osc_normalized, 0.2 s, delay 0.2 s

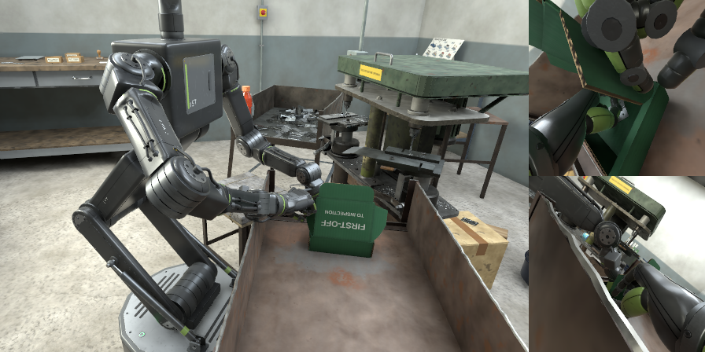R 411 32 717, 28 45 -85, 45 72 53, 0, tips 15 36 124, 16 56 125, 6 43 74, -10 40 66, -21 39 59. L 493 96 615, 9 -4 -100, -91 41 -9, 0, tips 33 -78 94, 28 -109 122, 5 -40 64, -9 -38 59, -21 -37 54. Base. Camera 597 -857 1253, -31 86 -41, 94 34 2

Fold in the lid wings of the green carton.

[-0.004, -0.145, 0.044, 0.008, -0.003, 0.000, 0.97, 0.000, 0.000, 0.000, 0.000, 0.000, 0.000, 0.000, 0.000, 0.000, 0.000, 0.000, 0.000, 0.000, 0.000, 0.000, 0.000, 0.000, 0.000, 0.000, 0.000, 0.000, 1.00, 0.000, 0.000, 0.000, 0.000, 0.000, 0.000, 0.000, 0.000, 0.000, 0.000, 0.000, 0.000, 0.000, 0.000, 0.000, 0.000, 0.000, 0.000]
